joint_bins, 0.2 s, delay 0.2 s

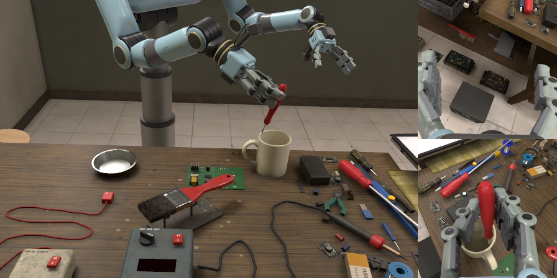R joints 23 -3 93 9 -54 161, 682 -183 206, 88 16 -45, 23 -97 10, 16. L joints 10 20 98 50 -54 -20, 590 256 142, 75 -44 -50, -40 -90 19, 104. Torso joints 638. Camera 1140 -874 567, -60 62 -50, 71 71 3

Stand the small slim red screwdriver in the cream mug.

128 128 127 127 128 128 0 128 128 128 128 128 128 255 128
